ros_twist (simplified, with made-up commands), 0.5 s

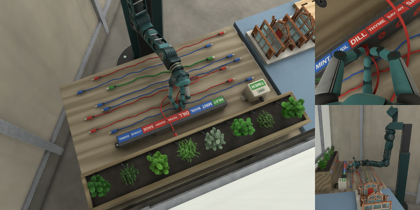R 540 235 46, 84 8 -54, -35 -68 -64, 14, tips 0 -15 153, 14 8 152, -13 8 152. Base. Camera 938 197 1057, -36 -6 -93, -6 100 -4

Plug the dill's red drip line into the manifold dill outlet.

twist: {linear: {x: -0.095, y: 0.001, z: 0.069}, angular: {x: 0.33, y: -0.18, z: 0.15}}
gripper: {position: 0.015}
thumb: {thumb_x: 0.000, thumb_y: 0.000, thumb_z: 0.000}
index: {index_x: -0.002, index_y: -0.003, index_z: 0.000}
middle: {middle_x: 0.004, middle_y: 0.000, middle_z: 0.002}
cmd_vel: {linear: {x: 0.000, y: 0.000}, angular: {z: 0.000}}
